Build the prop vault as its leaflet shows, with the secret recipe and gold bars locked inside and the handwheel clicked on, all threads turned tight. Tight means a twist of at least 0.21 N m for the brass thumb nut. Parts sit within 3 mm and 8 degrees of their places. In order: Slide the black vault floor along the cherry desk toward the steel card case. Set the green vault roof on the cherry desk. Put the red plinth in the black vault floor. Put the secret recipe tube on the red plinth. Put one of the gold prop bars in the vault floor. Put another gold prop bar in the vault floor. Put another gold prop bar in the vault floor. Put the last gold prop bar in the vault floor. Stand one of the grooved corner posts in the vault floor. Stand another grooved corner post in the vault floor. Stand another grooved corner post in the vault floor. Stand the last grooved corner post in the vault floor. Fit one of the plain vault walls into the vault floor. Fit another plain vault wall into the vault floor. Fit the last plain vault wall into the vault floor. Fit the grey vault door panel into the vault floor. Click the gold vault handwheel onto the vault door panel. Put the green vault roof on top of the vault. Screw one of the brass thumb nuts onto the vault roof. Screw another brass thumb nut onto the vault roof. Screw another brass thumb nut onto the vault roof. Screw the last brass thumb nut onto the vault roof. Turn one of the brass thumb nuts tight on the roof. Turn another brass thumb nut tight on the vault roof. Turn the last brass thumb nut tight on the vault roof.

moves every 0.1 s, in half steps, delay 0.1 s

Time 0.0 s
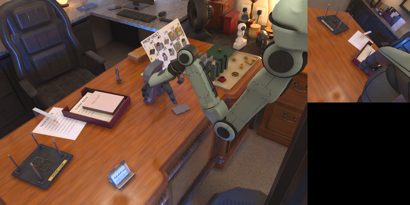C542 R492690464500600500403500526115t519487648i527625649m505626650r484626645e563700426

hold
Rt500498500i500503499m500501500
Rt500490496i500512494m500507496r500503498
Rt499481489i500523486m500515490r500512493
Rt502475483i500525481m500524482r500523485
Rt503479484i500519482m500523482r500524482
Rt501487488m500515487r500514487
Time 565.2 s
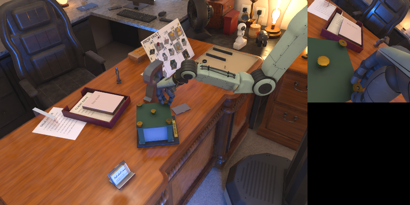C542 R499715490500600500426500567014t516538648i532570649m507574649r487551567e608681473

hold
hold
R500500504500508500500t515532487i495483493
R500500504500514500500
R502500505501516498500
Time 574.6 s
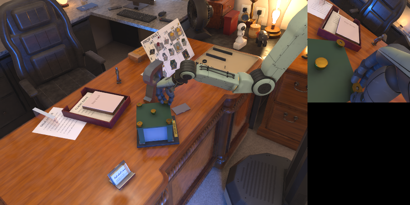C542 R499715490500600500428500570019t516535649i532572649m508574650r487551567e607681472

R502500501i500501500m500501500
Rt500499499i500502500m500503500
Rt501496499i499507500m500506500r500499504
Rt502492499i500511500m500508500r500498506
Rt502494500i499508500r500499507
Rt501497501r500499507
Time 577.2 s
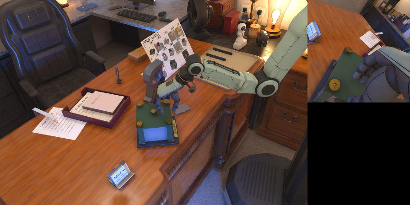C542 R501707465500600501400500507037t519528649i531584650m508584650r487549580e610682471

R502520462498468499500
R502528467499472502500i500501500
R501530478499482502500
R501526489498492499500
R502516496498496499500
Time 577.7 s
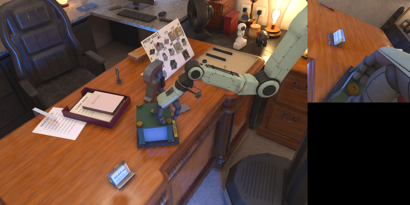C542 R501712456500600501402500480039t519527649i531585650m508585650r487549580e611683471

hold
hold
Rt500503500i500499500m500498500
Rt500506500i500495500m500495500
Rm500495500
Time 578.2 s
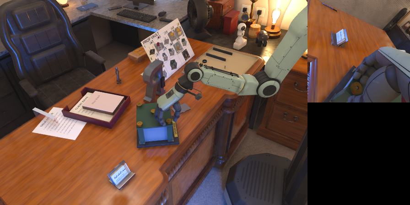C542 R501715455500600500402500478037t519528649i531585650m508584650r487549580e612683471

Rt500505500i500495500m500495500
Rt500505500i500495500m500495500
Rt500505500i500495500m500495500
Rt500504500i500495500m500495500
Rt500499500i500495500m500495500
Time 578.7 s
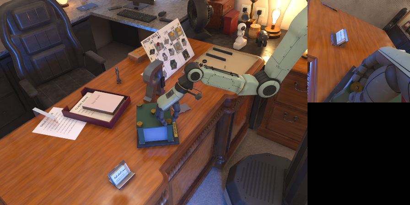C542 R501715455500600500402500478022t519535649i531577650m508577650r487549580e612683471

Ri500495500m500500499
Rt500507498i499498499m500497498
Rt502521494i498494497m500492496r500500497
Rt503531489i498489495m499486494r500500496
Rt502524492i498490497m500489496
Rr500500497
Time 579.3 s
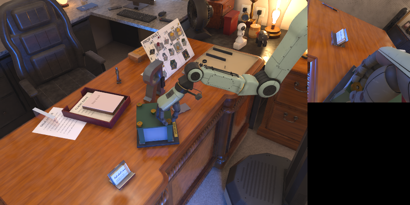C542 R501715456500600500402500478016t520538648i531574649m507574649r487549576e612683471

R497498501500502500500r500500497
R498498499500508500500r500500497
R498498499500516500500t502526491i498488496m499488495r500500497
R498500499500520500500t503529489i498487495m499486494r500501497
R497498501502522501500t504532488i498485495m499485494r500501497
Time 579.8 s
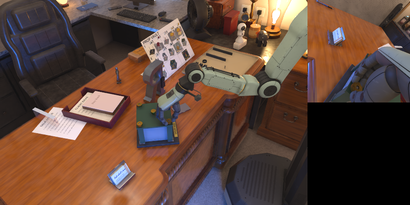C542 R501715455500600500401500484017t519538648i531573650m508574649r487549573e612683470

R497498501502524501500i498486495r500501497
R498498504500524500500t507532487r500501497
R498498504500524500500
R498498504500524500500
R498498504500522500500m499485493r499501499
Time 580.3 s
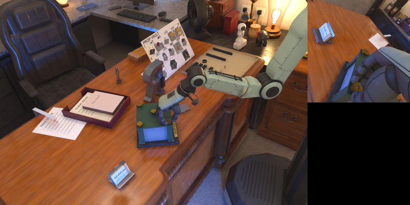C542 R501715455500600500400500507015t515539648i532572649m508574650r487551568e613683468

R498498504502518501500
R497498505502512501500t512532488
R497498505500506500500
hold
hold
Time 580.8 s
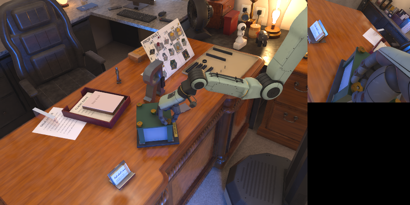C542 R501715455500600500402500517014t514539648i532571649m507574650r486552567e613683467

R497498505500508500500t513532487i496487495
R497498505500512500500
R498498504500514500500
R498498504500516500500
R497498505502516501500t514532487
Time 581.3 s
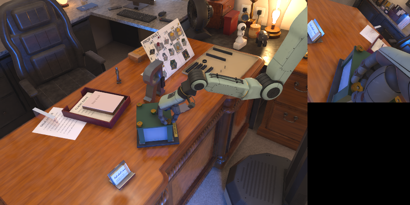C542 R501715455500600499403500525015t515539648i532572649m507574649r486552567e613683467

R497498505502516501500
R498498504500516500500
R498498504500516500500
R498498504500516500500t515533487i496486495
R498498504500516500500
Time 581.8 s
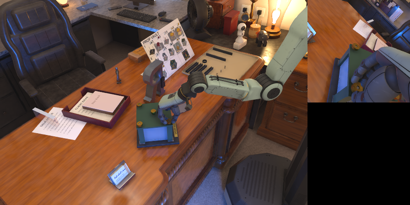C542 R501715455500600500407500536015t515539648i532571649m507574649r486552567e612683465

R498498504500516500500
R498498504501514498500t516533487
R498498504503510499500
hold
Rt517533486i496486494
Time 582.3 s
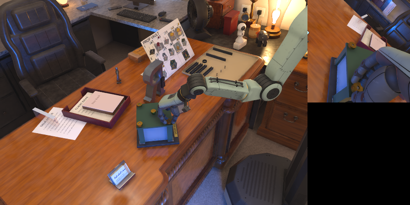C542 R501715455500600500411500545015t515539648i532572649m507574650r486552567e611682464

hold
R499498506500504500500
R500498504500508500500
R500498504500514500500
R499498506500516500500
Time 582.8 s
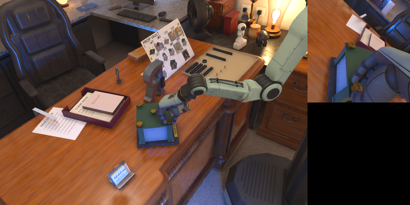C542 R501715455500600500412500547015t517539648i531572649m507574650r486552567e611682464

R499498506500516500500t516533486i496485494m500484493
R499498506500518500500
R499498506500518500500
R499498506500518500500
R499498506500518500500
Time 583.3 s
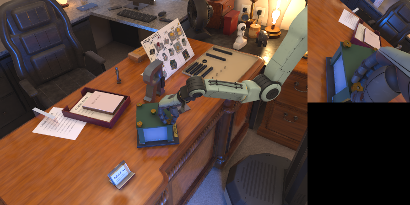C542 R501715455500600500418500558016t517538648i531572649m507574650r486552567e609681463

R499498506500518500500t517534486
R499498506503518499500
R501498507503516499500
R501498507500516500500
Rt504528488m500483492
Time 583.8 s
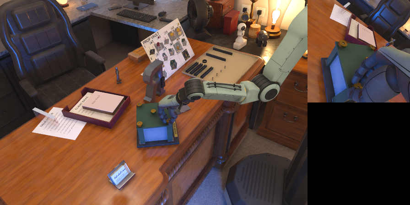C542 R500715455500600500426500567006t533547646i530570648m507574650r486552567e607680461

Rt488513494i499489496m500485493
R512498499
Rt487511495i499488496
Rt491510496m499488494
R511498501t490502500i499494498m499493497r501499503
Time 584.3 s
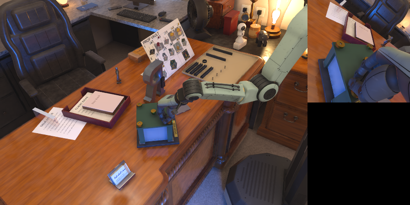C542 R500715456499600500428500570000t536559641i530569648m508570648r486552567e605680461

Rt488484505i501505500m500504500r501497507
Rt488471507i501512501m501512501r500499509
Rt487468507i501512501m501513501r500500508
Rt485465507r500499506
Rt483474503m500503501
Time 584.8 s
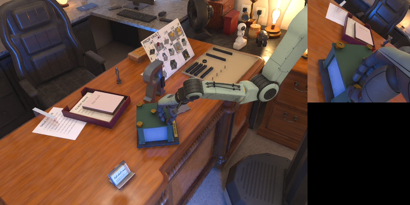C542 R501714455499600500429500570026t528536648i531581649m508582650r486550577e605679460

R501502503t492494500r500499502
R499500502500498500500t498505500
R500500500500490500500t503509500
R500500500500478500500t503505500
R501500498500470500500t502503500m500501500
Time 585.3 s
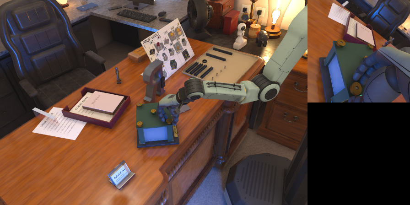C542 R501715456500600500426500568037t518526649i531582650m508583650r487548580e607680461

R500500500500466500500t500501500i500501501
R500500500500466500500
R500500500500466500500i500501500
R500500500500464500500
R500500500499464502500t500499500
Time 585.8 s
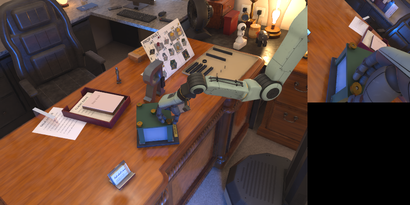C542 R501715456500600501409500542035t519529649i531583650m508583650r487548580e611682464

R500500500497466501500
R502500501498466499500
R499500502500466500500
R499500502500466500500i500501500m500501500
R500500500500464500500
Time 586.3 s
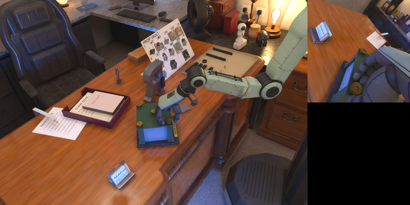C542 R501715456500600501400500506036t519528649i531584650m508584650r487548580e613683468

R500500500500466500500
R500500500498472499500
R502500501498478499500
R500500500500486500500
hold
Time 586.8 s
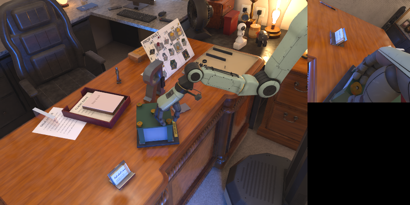C542 R501715456500600501402500479037t519528649i531585650m508584650r487548580e612683471

R500500500
Rt500503500i500498500m500498500
Rt500506500i500495500m500495500
Rm500495500
Rt500505500i500495500m500494500
Rt500505500i500495500m500494500
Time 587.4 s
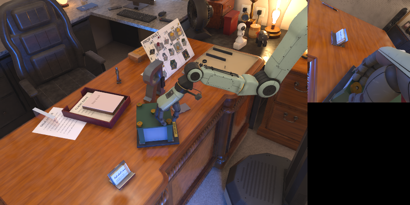C542 R501715456500600501402500478027t519533649i531580650m508580650r487548580e611683471

Ri500495500m500494500
Rt500499500i500495500m500494500
Ri500495500m500499500
Rt501513496i499495498m499494497r500500499
Rt503527492i498491497m499490495r500500496
Rt503531489i498489495m499488494
Rt503524492i498490497m500490496r500500496
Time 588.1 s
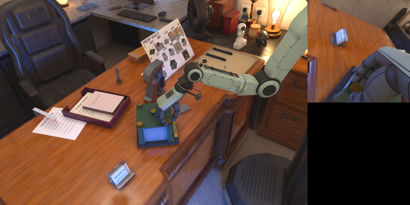C542 R501715455500600501402500478018t519536648i531574650m508573650r487549578e611683471

R498500499500502500500t503524492i498489496m500489495r500500497
R498498499500510500500t504527491i498487496m500488495r500500497
R500500500500516500500t504531488i498486495m499486493r500501497
R500500500500520500500t505532488i498485495r500501497
R500498500500522500500r500501497
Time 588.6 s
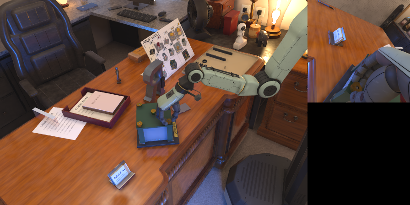C542 R501715456500600500401500484017t518538648i531574649m508573650r487549573e612683470

R498498499500524500500i497486495m499485493r500501497
R499500502500524500500
R499498502500524500500t509532487r500501498
R499498502500522500500
R499498502500522500500t512532488m499484493r500501499
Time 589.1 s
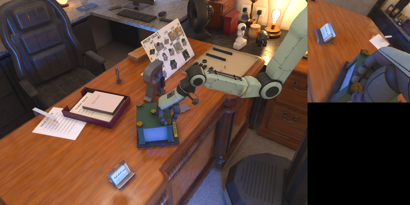C542 R501715455500600500400500503016t515538648i531573649m508574650r486550569e613683468

R499498502502518501500
R499498502502510501500
R498498499500504500500
Rt513532488i497485495m500488495
hold
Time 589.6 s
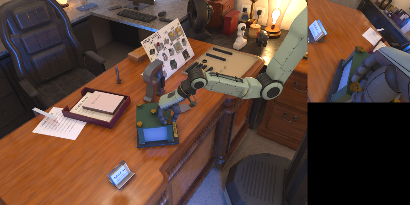C542 R501715456500600500402500517014t515538648i532574649m507571649r486551568e613683467

R499498497500502500500
R497500496500506500500
R497500496500510500500
R497500496500514500500t514532487i496485494
R497500496500514500500
R497500496500514500500
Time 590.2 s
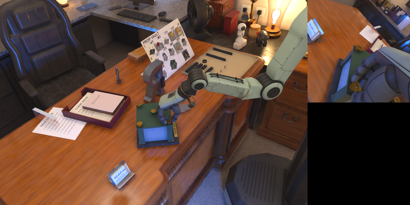C542 R501715456500600500403500524014t515538648i532573650m507571649r486551568e613683467

R496500498500514500500
R496500498500514500500
R496500498500516500500t516533487
R496500498500516500500
R496500498500514500500
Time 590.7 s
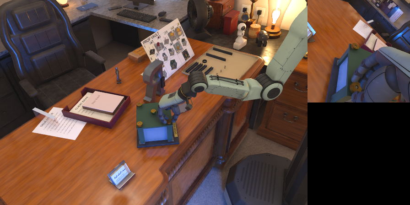C542 R501715456500600500407500536015t515538648i532573649m507571649r486551568e612683465

R497500501500514500500
R499498502500512500500
R499498502500508500500t509533487m500487494
hold
hold
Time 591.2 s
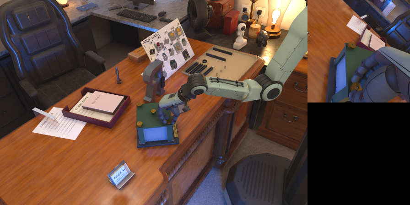C542 R501715455500600500411499545015t521538649i532573649m507572650r486551568e611682464

Rt506525491i497489496m500490495
Rt502509498i499496499m500496499
Rt500499500i500501500m499500500
Rm500501500
R499500502t501500500i500501500
Rt501501500i500501500m500501500
R501500498t501499499i500503500m500503500
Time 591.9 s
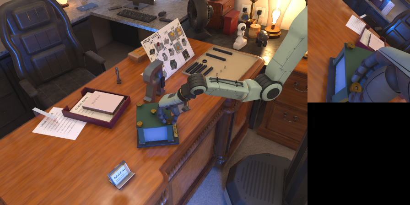C542 R501715456499600500411499546021t520534649i532575649m508574650r486551568e611682464

Rt500495499i499508500m500507500r500499503
Rt500492499i499510500m500509500r500498507
Rt499494500i499507500r500497508
Rt499498500i500502500r500498508
Rm501501500
